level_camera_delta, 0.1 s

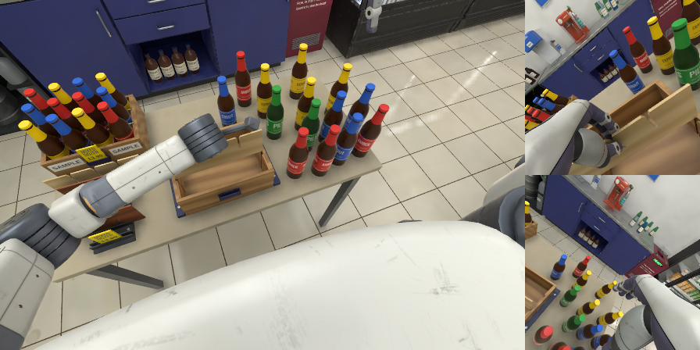R 157 223 460, 0 100 0, -35 0 94, 96, tips 15 -12 123, 21 106 124, 4 106 125, -13 107 122, -28 104 102. L -132 546 392, 0 100 6, 36 5 -93, 0, tips 15 -40 124, 24 -54 125, 7 -54 125, -10 -42 56, -22 -42 51. Base. Head -20 61. Camera 745, 0 87 49, 100 0 0

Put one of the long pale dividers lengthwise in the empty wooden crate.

R500500500 L500506500500500500500t501488496i499505498m499506497r500500500l501500500 B500500500
